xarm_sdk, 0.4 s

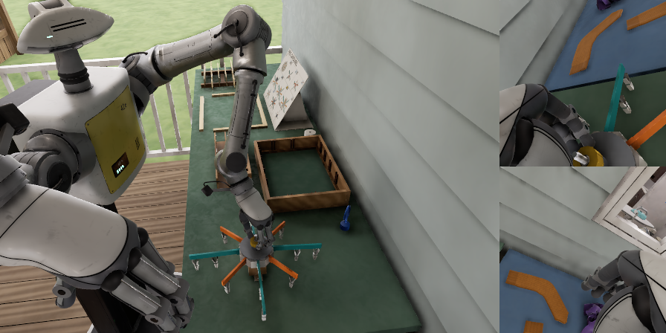R 443 -532 546, 0 0 -100, 100 0 0, 104, tips 9 -10 133, 25 112 135, 7 113 135, -11 113 131. L 493 -72 124, 0 0 -100, -80 60 0, 26, tips 15 -29 134, 26 -71 135, 6 -72 135, -11 -46 60. Base. Camera 615 -701 852, -16 79 -59, 98 17 -4
right.set_servo_cartesian([443.4, -531.9, 546.4, -179.9, -0.1, 90.0])
right.set_gripper_position(850)
right.move_thumb(8.8, -10.0, 133.1)
right.move_index(24.9, 112.3, 134.9)
right.move_middle(6.5, 112.7, 135.3)
right.move_ring(-11.4, 113.1, 131.3)
left.set_servo_cartesian([493.1, -72.4, 123.7, 180.0, 0.1, -127.0])
left.set_gripper_position(217)
left.move_thumb(15.0, -28.9, 133.8)
left.move_index(25.7, -70.8, 134.8)
left.move_middle(6.4, -72.3, 135.3)
left.move_ring(-10.9, -46.3, 60.3)
base.move(0.0, 0.0, 0.0)

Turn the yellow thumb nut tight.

right.set_servo_cartesian([443.3, -531.8, 546.5, -179.9, -0.2, 90.0])
left.set_servo_cartesian([492.5, -72.4, 123.9, 179.9, 0.1, -127.1])
left.set_gripper_position(324)
left.move_thumb(14.0, -22.6, 133.9)
left.move_index(24.8, -79.4, 135.3)
left.move_middle(6.4, -78.7, 135.4)
left.move_ring(-10.9, -45.3, 64.8)
base.move(0.0, 0.1, 0.0)
